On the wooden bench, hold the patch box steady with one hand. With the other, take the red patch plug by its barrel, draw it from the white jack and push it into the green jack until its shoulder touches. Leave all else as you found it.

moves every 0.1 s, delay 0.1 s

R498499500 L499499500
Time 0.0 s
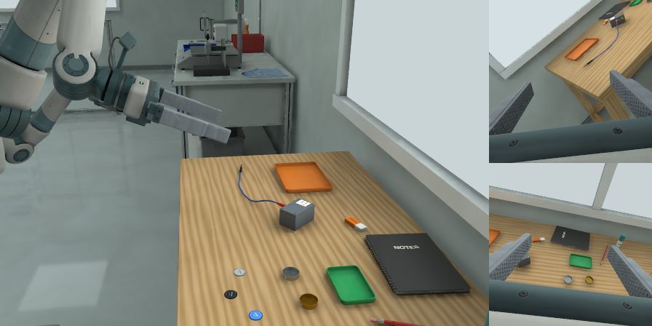C522 R486561449592538513515497401128e419473497 L410595628592523468461538416128e290638634

R503500506501501502500
R510501516502504504500
R521506531503507509500
R531514546505511513500
R537522557506514516500
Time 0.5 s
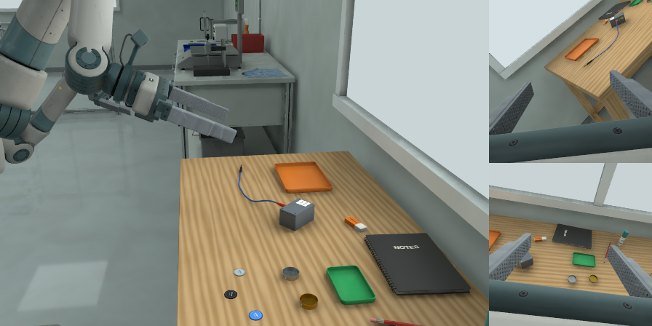C522 R491562455590543510511500401128e419474504 L410595628592524468461538416128e290638634

R538531561506516517500 L498499500
R537538561506517517500
R536544559506517517500
R534549557506518516500
R533553555505519516500
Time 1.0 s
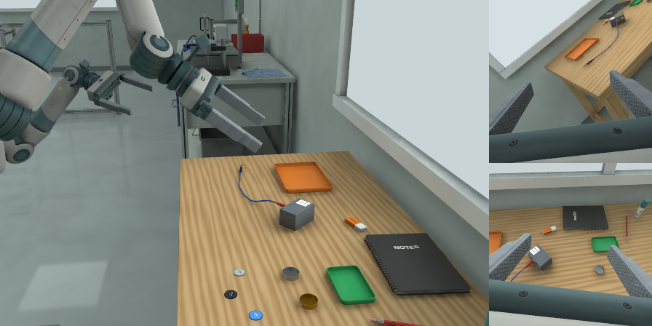C522 R507578479577563496486510401128e415486538 L410595629592524468461538416128e290638634

R531557553505520516500
R529561550504520516500
R526558542503520514500
R523550534503519512500e547489419
R520543528502518510500e552499419
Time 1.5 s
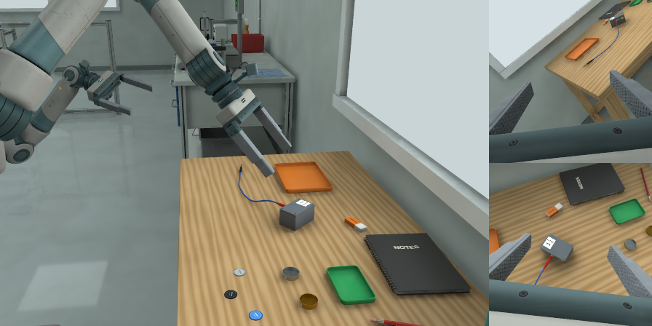C522 R518600496560578482461509408128e420488536 L410595629592523468461538416128e290638634

R516538522502517510500e547514445
R510535517502516510500e538527482
R507533512502516510500e529534509
R505531509502515510500e524536521
R504526505501514509500e520533520
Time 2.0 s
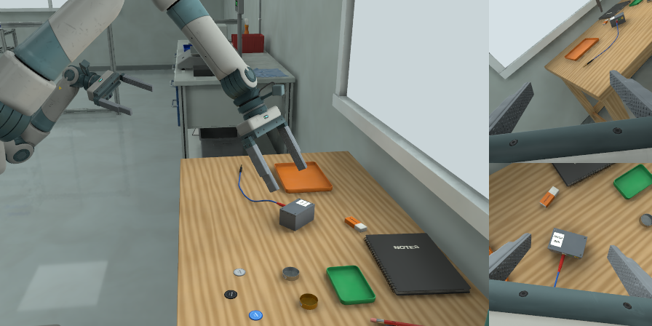C522 R524614504544585471440504420128e436492518 L410595628592524468461538416128e290638634

R503520502501511507500e517527515
R501512500501508504500
hold
hold
R498499500500500500500
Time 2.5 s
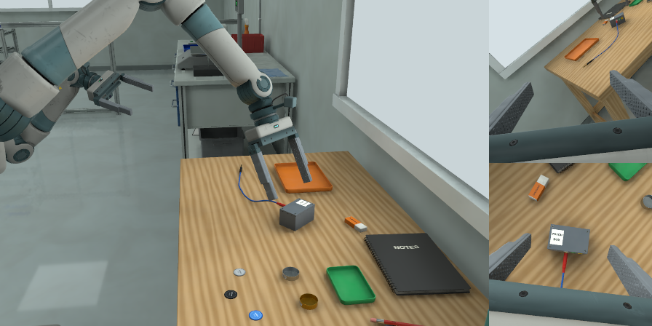C522 R526621504534588467430500428128e442501523 L410595628592524468461538416128e290638634

hold
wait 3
R498497499
hold
hold
hold
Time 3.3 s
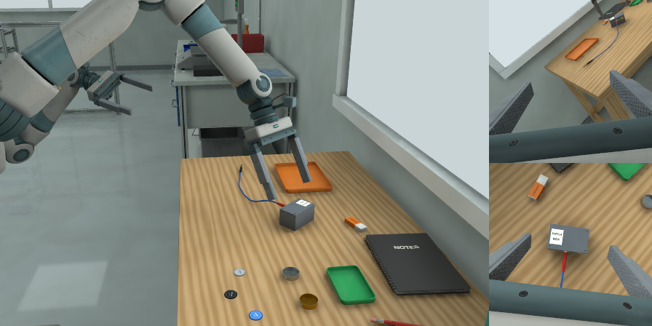C522 R525621504534588467430500428128e442501523 L410595628592524468461538416128e290638634

hold
R500506499e504509506
R503515498500500500496e507517510
R506526496e513526511
R509534494500500500484 L500499499
R510535491 L501500496
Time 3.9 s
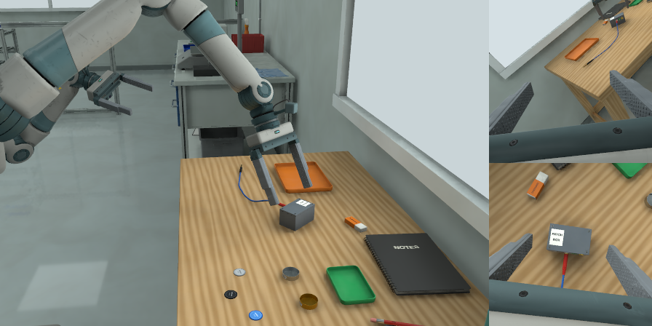C522 R527627503534588467430500428108e445507526 L410595629592524468461538416128e290638634

R510533491500500500494 L504501490
R508525492 L508503480499501501500
R505517494 L514504471498502502500
R503509496 L519506462497502504500
R500504498500499500460 L523508455497503504500
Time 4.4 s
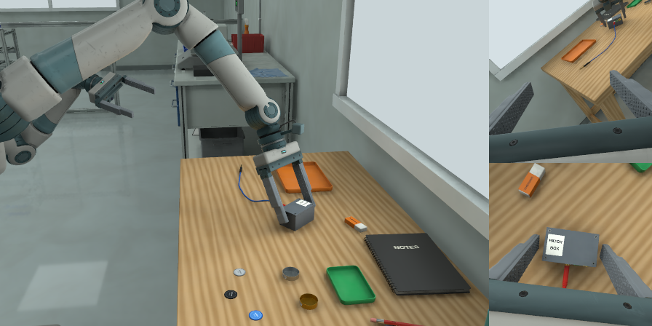C522 R530637501533588467430499428102e449514526 L413596622591524467459536416128e292639633

R499501499500499500460 L525510451497503505500
R498499500500500500460 L527511449497503505500e533505480
R498499500500500500490 L527511449497503505500e535505478
R498499500500500500490 L528512449497503505493
R499499500500500500490 L528512449497503505500
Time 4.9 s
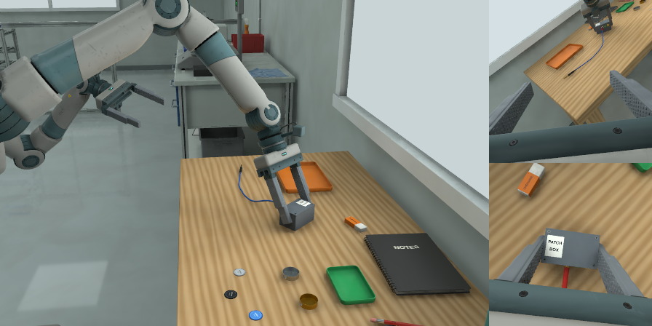C522 R531638500533588467431500428080e450515526 L425601602588529462454529417128e306641624

R498498500 L528513449496503505481
R497493501 L529513450496503506500
R493486503 L529514451496503506477
R481477511500499500500 L529515451497503506500e533499473
R467471519500498499500 L529516452497503506487e532499471
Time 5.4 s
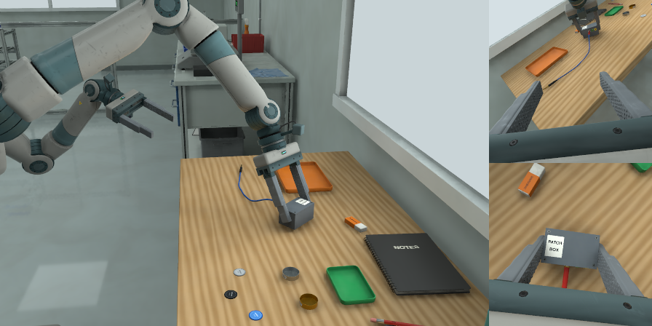C522 R530636501533589467431499428080e449514526 L435606584584533457449522417096e316642617

R454472527 L529517452497503506500
R446477531500497500500 L530518454496503507485
R441485534 L530520454496503507500
R439492535500497501500 L532521456496503507485
R439498535e455491543 L532522456496503508500
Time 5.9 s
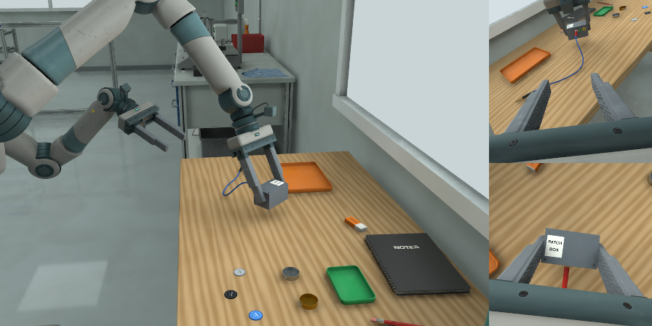C522 R513628512535588469433500426080e436503536 L447613566579538452443513419055e327641606

R439503535500497501500e453499548 L532523457496504508485e529487480
R442508533500497501500e453508551 L532524459496503508500e527481491
R447514530500496501500e457515550 L532525462497503508500e526478496
R459519523500497500500e467521543 L529523469497502506500e522478500
R471522516e479524535 L525520475498502504500e519480501
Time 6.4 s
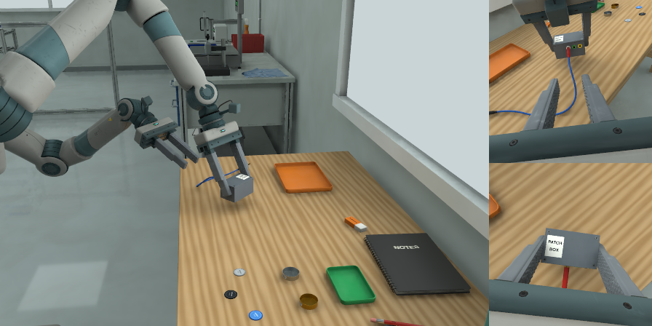C522 R491631525536589471437500423080e418502554 L460623550572544446439503421038e338636599

R482520509500499500500e490523524 L518516482e513486501
R490516505 L512511488500500501500
R495509502 L506506493
hold
hold
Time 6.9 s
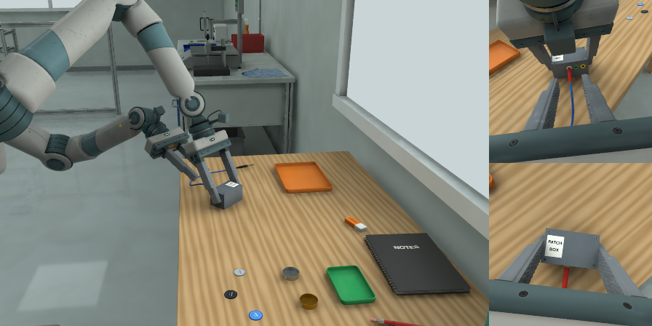C522 R486638529536589471438500422080e413509563 L466628544570546445438500422038e343631599

hold
hold
hold
hold
L498497500
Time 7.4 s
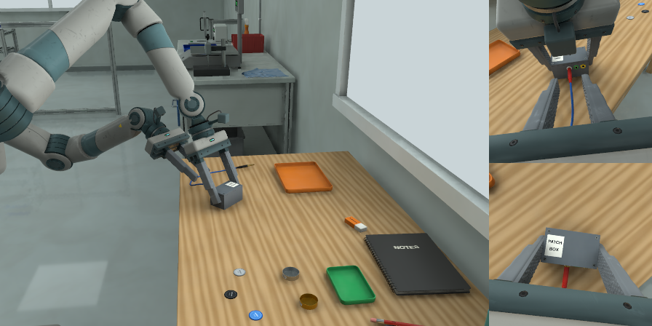C522 R485638529536589471438500422080e413509563 L467628544570546445438500422038e343631599

hold
hold
L498498500
hold
hold
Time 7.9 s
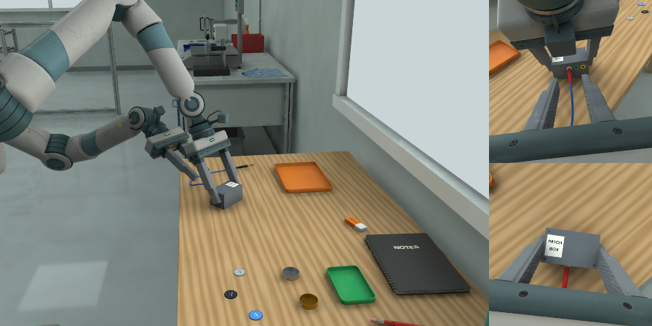C522 R485638529536589471438500422080e413509563 L466628544570546445438500422038e343631599

L503503496500500500495
L509507493500500500487e507494498
L517513487e512491493
L521516484500501500496e515486494
L522515483e516483495
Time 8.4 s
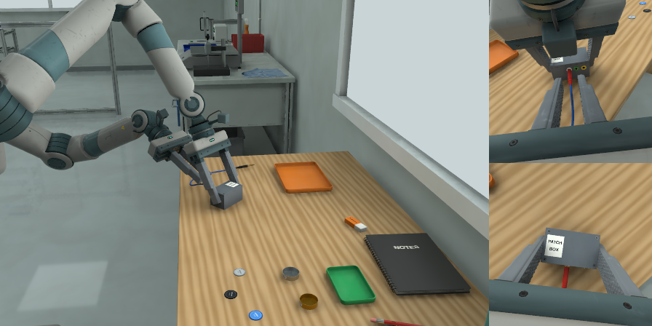C522 R485638529536589471438500422080e413509563 L471631541570546445438500422021e346629597

L519514484e515482498
L515510489e512485499
L510506492
hold
L501500498500499500497
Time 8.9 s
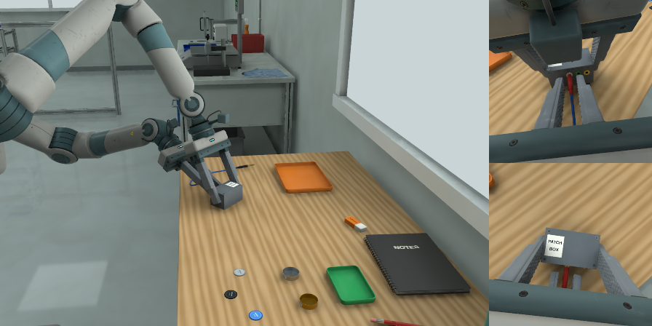C522 R485638529536589471438500422080e413509563 L477635536569546444437500422021e350624597

L499500499500499500497
hold
hold
L499499500500500500482
hold
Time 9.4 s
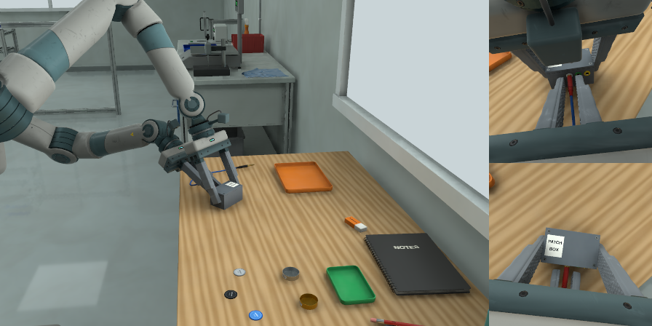C522 R485638529536589471438500422080e413509563 L477636536570546445438500422007e350624596

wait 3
R499499499 L497499501
R500499499 L494499503
L491499505
L487499508
R500499499 L484498511
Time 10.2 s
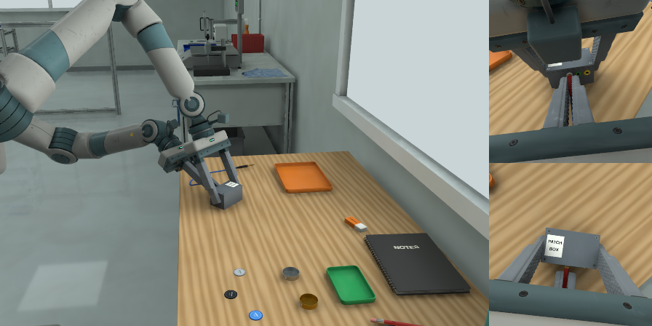C522 R485638529536589471438500422080e413509563 L476636536570546445438500422006e350624597

R499499500 L483498512
R499499500 L485498509
L487498505
L489499499
L490499495
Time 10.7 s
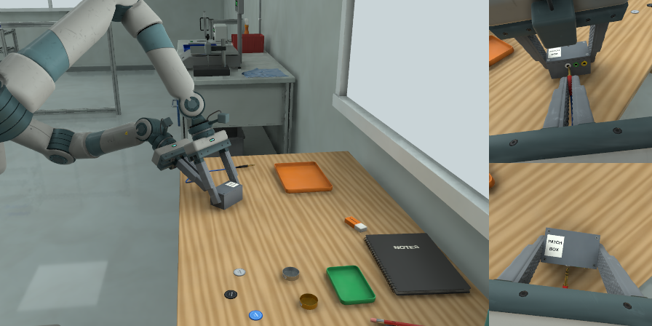C522 R485638529536589471438500422080e413509563 L471636540570546445438500422006e346626601

L492499493
L494498492
hold
L497499496
hold
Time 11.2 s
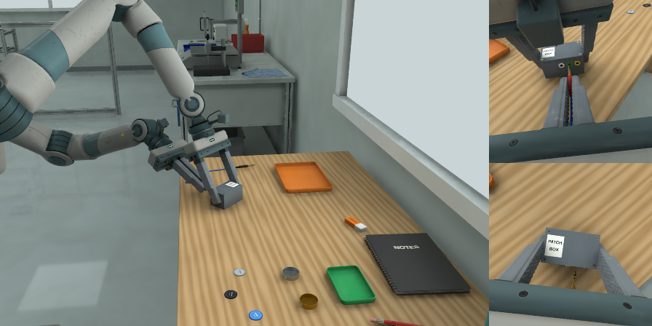C522 R485638529536589471438500422080e413509563 L469636538570546445438500422006e344628601

hold
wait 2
L500498499
L501498498
L503498497
L505499496
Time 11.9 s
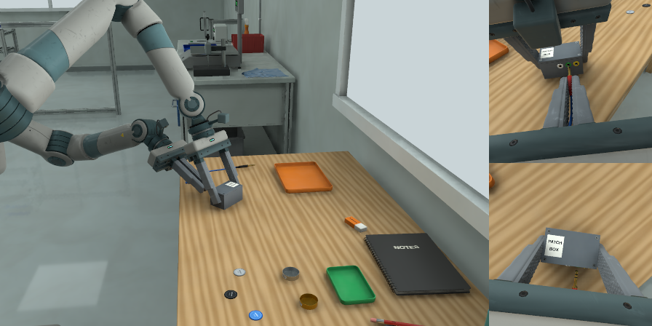C522 R485638529536589471438500422080e413509563 L469636537569546445438500422006e345628601

L506499494
R498499500 L508499493
R497499501 L509498492
L509498491
R495499503 L510498490
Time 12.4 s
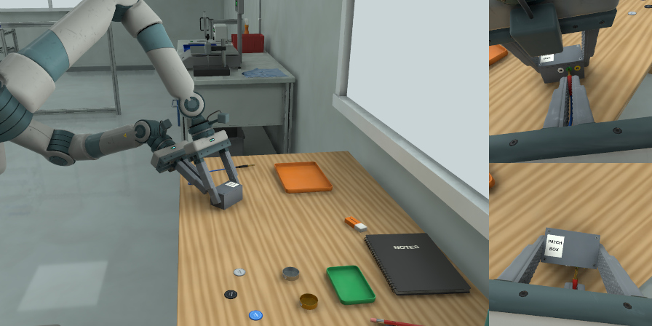C522 R485638529536588471438500422080e413509563 L472636535569546445438500422006e347627599

R493499504 L510498490e510490494
L509498491e509488498
R491499505e493505508 Le509488501
R493499502 L504498494
R496499501 L501498496
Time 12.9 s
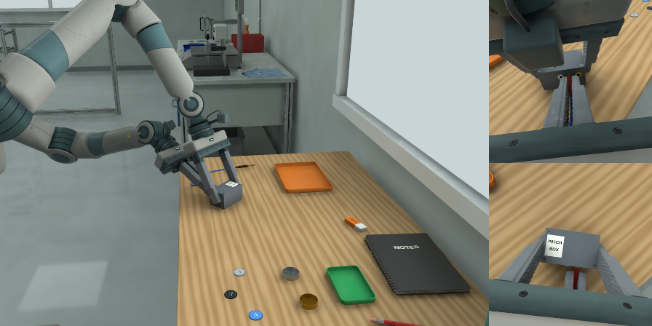C522 R485638529537588471438500422080e412510564 L475636533570546445438500422006e349623599

R497499499 L499498498
R498499498 L497498500
R499499498 L496498500
hold
hold
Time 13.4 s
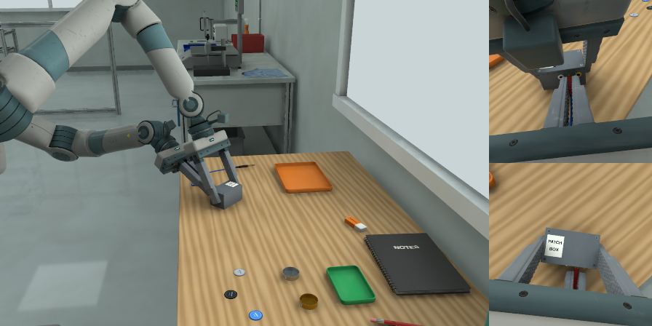C522 R485638529536589471438500422080e412509564 L475636533569546445438500422006e349623599

hold
L498498500500500499519
L498497500500500499527
L493493504
L486487510500500500514
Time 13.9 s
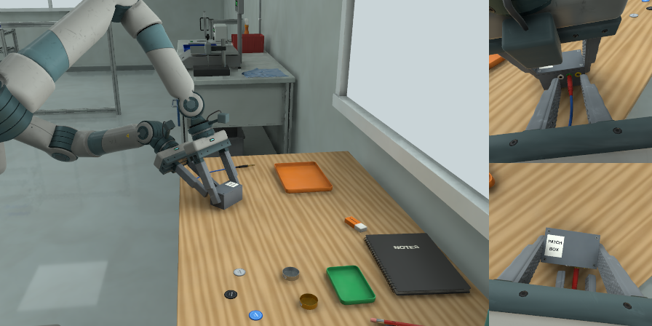C522 R485638529536589471438500422080e412509564 L474635533570545445438500422033e349623599

L476477518
R499498500 L468467524500501500511
R501493499 L463459527
R505486496 L462454528499501500510
R516477489 L463450526
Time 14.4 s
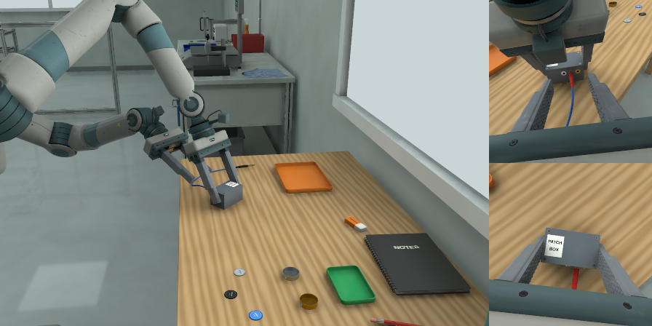C522 R486637529536589471438500422080e412509564 L465626541570546445438500422068e345623608

R529472480500502500500 L465448525500500500506
R543474472 L468450522
R551479468500503500500 L472455519
R556486465500503499500 L479464515
R558491464500503499500 L485474511
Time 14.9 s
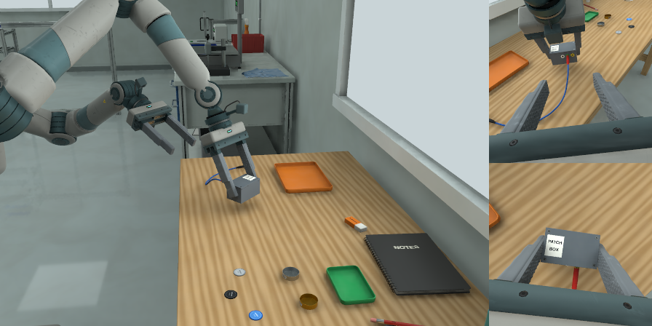C522 R499629520535589470436499423080e418506557 L453607550570545445438500421074e339617621

R558496463500503499500 L490484506
R558501463500503499500 L494491502500501500503
R555507465500503499500
R549512468500503499500 L498498500
R538518475499503499500
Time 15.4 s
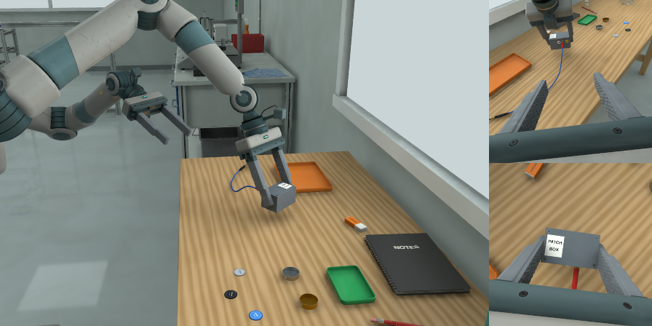C522 R522630506533589469432500426080e435513547 L450602552570546445438500422077e338614625

R527521482
R515519490
R507514495
R502508498e508510496
Re505505497
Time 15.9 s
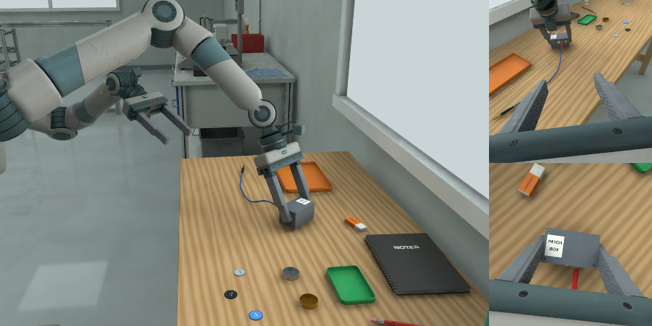C522 R531637500533588467431499428080e445523542 L450602553569546444437500422077e338614625

hold
R498499500
hold
hold
hold
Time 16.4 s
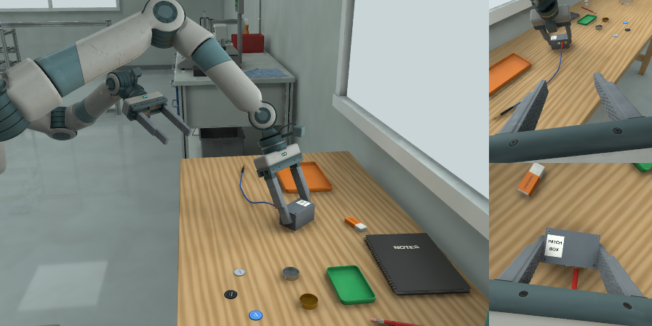C522 R531638500534588467431500428080e445523541 L450602553569546444437500422077e338614625

R499499500500500500529
hold
hold
hold
R497495500500500500503
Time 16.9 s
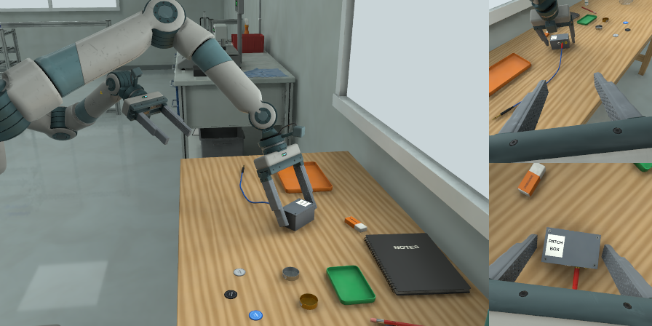C522 R531638501534588467431500428109e445523541 L450602553569546444437500422077e338614625

R494486503
R489474508500500500507
R484457514
R480444518500500500507
R478436519
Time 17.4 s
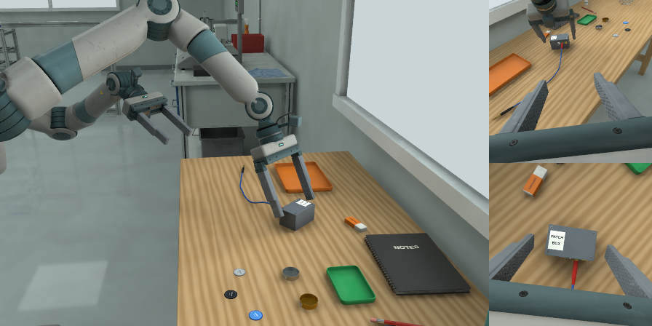C522 R527628504534588468431500428126e439515544 L450602553569546444437500422077e338614625

R480437517
R483449513
R488463508
R493479504
R496489502
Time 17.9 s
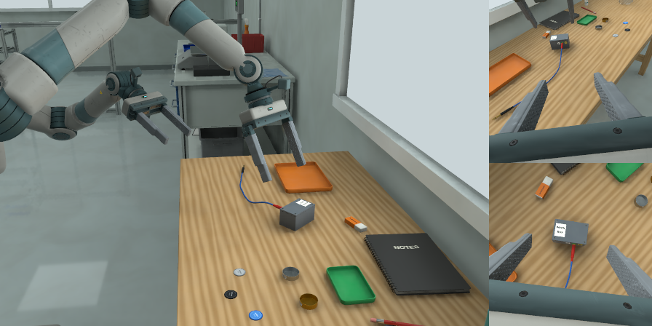C522 R522610509534588468431500428126e429505547 L450602553569546444437500422077e338614625

hold
hold
hold
hold
hold
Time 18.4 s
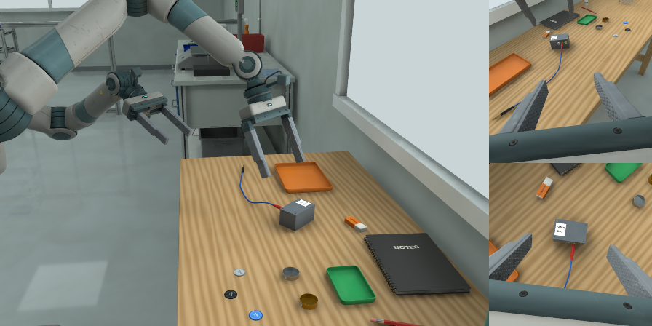C522 R522609509533589468431500428126e428504548 L450602553569546444437500422077e338614625

hold
hold
hold
hold
hold
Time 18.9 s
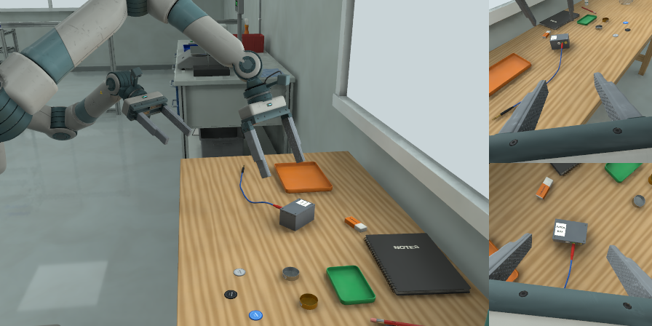C522 R522609509533589468431500428126e428504548 L450602553569546444437500422077e338614625

done
